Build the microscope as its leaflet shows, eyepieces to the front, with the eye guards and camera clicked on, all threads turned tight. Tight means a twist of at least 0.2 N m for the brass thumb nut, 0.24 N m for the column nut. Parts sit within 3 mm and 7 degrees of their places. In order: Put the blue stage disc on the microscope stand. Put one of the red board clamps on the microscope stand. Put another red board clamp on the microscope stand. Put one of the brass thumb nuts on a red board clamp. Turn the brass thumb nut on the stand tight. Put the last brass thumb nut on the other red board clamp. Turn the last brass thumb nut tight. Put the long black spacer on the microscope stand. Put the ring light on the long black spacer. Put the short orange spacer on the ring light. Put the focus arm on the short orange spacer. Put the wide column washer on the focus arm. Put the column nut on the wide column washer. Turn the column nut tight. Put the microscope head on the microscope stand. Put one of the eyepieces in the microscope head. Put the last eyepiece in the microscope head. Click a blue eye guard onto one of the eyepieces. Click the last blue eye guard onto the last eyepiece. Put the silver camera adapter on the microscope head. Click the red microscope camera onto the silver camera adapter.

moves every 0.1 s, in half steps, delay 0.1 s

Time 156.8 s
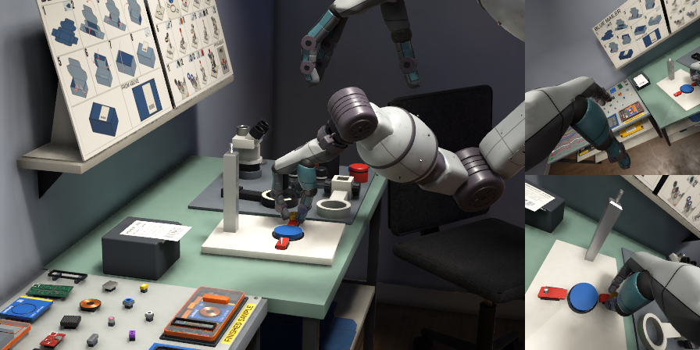C517 R516651682500600499417501556002t523543654i526576654m509555593e621647731 L537557566500600500598500479119t522514652i530370654m506370654e632552484

Rt498492500i498509501
Rt497492500i500508500
Rt492497500i506503500
Rt487503500i512498500
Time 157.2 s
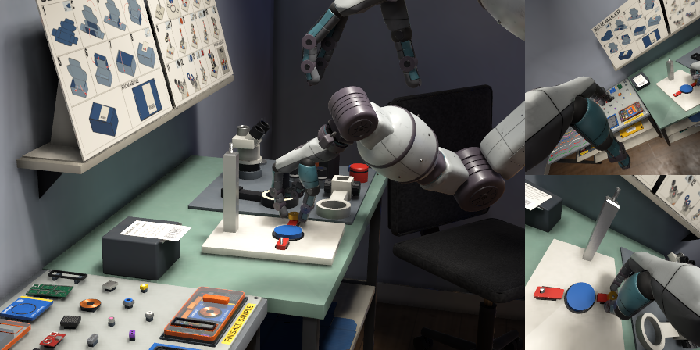C517 R517651683500600499418500557012t521537653i524584655m509555593e621647731 L538557567500600500598500478119t522514652i530370654m506370654e631552484

Rt484508500i514493500
Rt488509500i511491500
Rt496509499i504492499
Rt504510499i498492499
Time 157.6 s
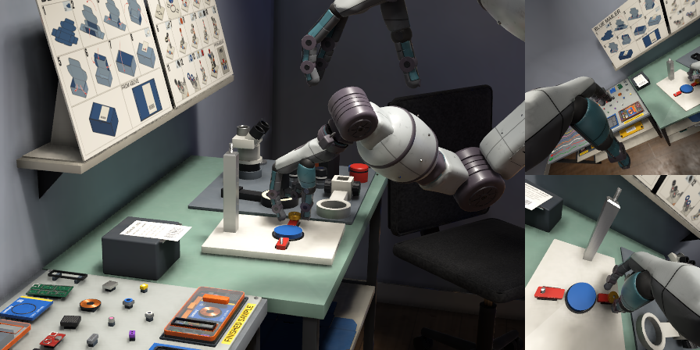C517 R517651683500600499418500557003t504543654i541577655m509555593e621647731 L537557567500600500598500478119t522514652i530370654m506370654e632552484

Rt508511499i495491498
Rt508508500i495495499
R497500500t508507499
Rt509506499i497499499
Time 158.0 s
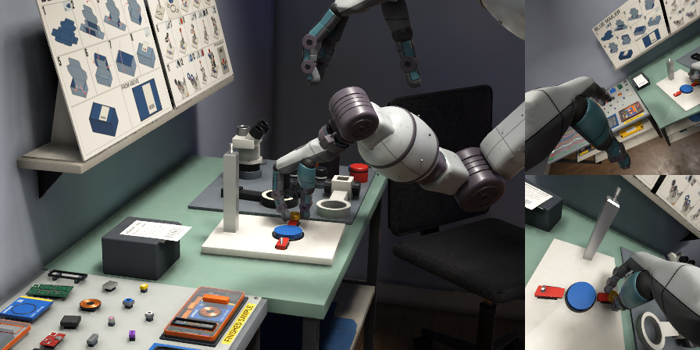C517 R517651683500600499418501557000t506545654i536571654m509555593e621647731 L538557567500600500598500478119t522514652i530370654m506370654e632552484

Rt510506499i496499499
Rt511506498i495500499
Rt511506498i494500499
Rt512507498i494499499
